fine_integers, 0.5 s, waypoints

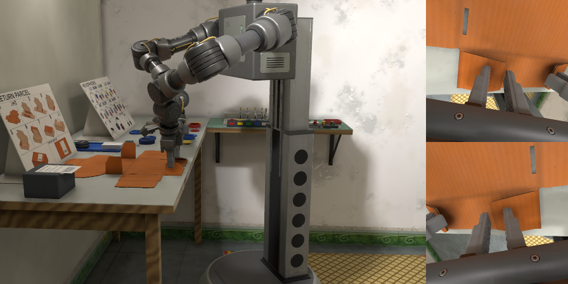R 388 38 36, 11 28 -95, -37 -88 -30, 20. L 434 142 37, -12 -29 -95, -37 -88 31, 21. Base. Camera 816 1665 459, -33 -92 -22, -94 33 0
38827,3833,3577,-27859,5607,-785,1990,43385,14177,3658,27751,-5574,-924,2104,0,0,0

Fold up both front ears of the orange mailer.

38484,3199,4168,-27603,5576,-777,2001,43444,14817,4093,27589,-5555,-938,2006,-23,0,-5
